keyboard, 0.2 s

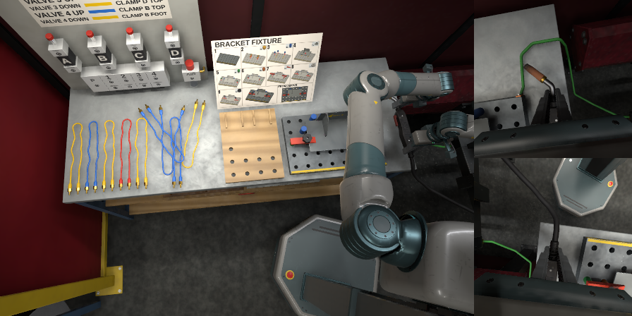R 716 1161 392, 0 100 -1, -100 0 -8, 19. L 699 1160 595, -2 98 20, 100 1 9, 14. Base. Camera 1199, 1 96 29, 100 -2 0

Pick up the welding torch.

R> a17 r40 w4 k2 e2 x19 L> a13 r32 w4 k2 e1 j1 x14
